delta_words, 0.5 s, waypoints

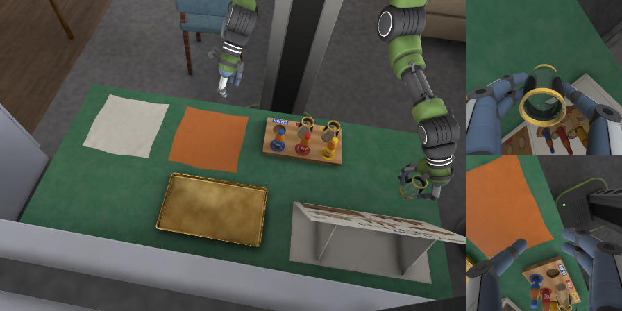R 5 828 756, 1 100 0, 49 -1 87, 50, tips 0 -34 145, 12 33 146, -12 33 147. L 587 891 408, -1 100 0, 51 1 -86, 46, tips 0 32 145, 12 -32 146, -12 -30 147. Base. Camera 979, 2 86 50, 100 -2 0

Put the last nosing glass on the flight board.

R left 1 tipaway 0 close 1t500500500i500500500m500501500 L left 157 up 81 away 98 ccw 2 close 15t500484496i500515497m500513497 B500500500
